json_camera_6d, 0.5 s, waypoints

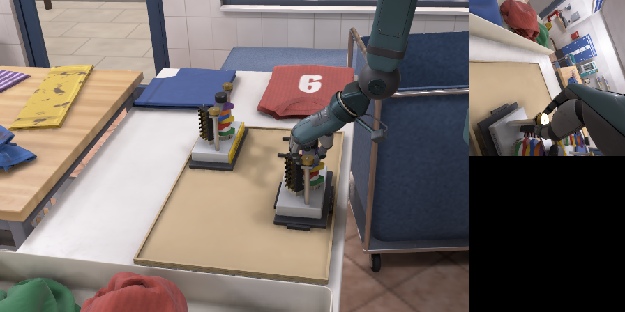R 154 6 1216, -1 62 78, -100 6 -6, 11, tips 15 28 125, 15 65 126, 6 43 74. Base. Camera 805, -5 -86 -52
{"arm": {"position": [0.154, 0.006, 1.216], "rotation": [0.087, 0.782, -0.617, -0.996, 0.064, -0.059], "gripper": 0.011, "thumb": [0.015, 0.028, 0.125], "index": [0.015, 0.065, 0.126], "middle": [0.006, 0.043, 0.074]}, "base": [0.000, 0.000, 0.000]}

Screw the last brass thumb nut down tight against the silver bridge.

{"arm": {"position": [0.153, 0.006, 1.217], "rotation": [-0.005, 0.736, -0.677, -1.000, 0.013, 0.022], "gripper": 0.000, "thumb": [0.019, 0.068, 0.105], "index": [0.022, 0.028, 0.106], "middle": [0.006, 0.043, 0.070]}, "base": [0.000, 0.000, -0.001]}
